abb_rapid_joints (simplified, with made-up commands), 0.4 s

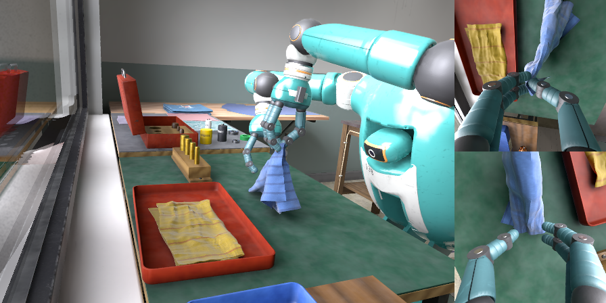R joints 92 74 -59 126 91 -72 91, 442 -120 73, 11 32 -94, 96 -29 1, 37, tips 0 -28 146, 12 27 146, -12 27 147. L joints 119 49 -65 104 -87 98 -102, 492 39 179, 17 -1 -99, -98 6 -17, 0, tips 0 6 143, 12 -7 145, -12 -7 145. Torso joints 388. Base. Camera 865 696 349, -35 -90 -25, -94 34 6
T_ROB_R: MoveAbsJ [92.3,73.7,-59.0,125.8,90.7,-71.9,90.8], v10, fine, tool0;
T_ROB_R: g_MoveTo 37.3;
T_ROB_R: Set_thumb [0.0,-27.8,145.7];
T_ROB_R: Set_index [11.5,26.6,146.4];
T_ROB_R: Set_middle [-11.5,26.6,146.6];
T_ROB_L: MoveAbsJ [119.0,48.7,-65.0,103.6,-87.3,98.0,-102.0], v10, fine, tool0;
T_ROB_L: g_MoveTo 0.0;
T_ROB_L: Set_thumb [0.0,5.9,143.2];
T_ROB_L: Set_index [11.5,-6.5,145.2];
T_ROB_L: Set_middle [-11.5,-7.0,144.9];
Set_torso [387.6];
Set_base [0.0,0.0,0.0];

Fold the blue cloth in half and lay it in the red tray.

T_ROB_R: MoveAbsJ [91.3,71.9,-60.0,125.4,88.2,-71.2,91.7], v40, fine, tool0;
T_ROB_R: g_MoveTo 29.8;
T_ROB_R: Set_thumb [0.0,-22.2,144.2];
T_ROB_R: Set_index [11.5,23.6,145.9];
T_ROB_R: Set_middle [-11.5,23.0,146.1];
T_ROB_L: Set_thumb [0.0,-5.0,137.8];
T_ROB_L: Set_index [11.5,4.4,140.2];
T_ROB_L: Set_middle [-11.5,2.0,140.8];
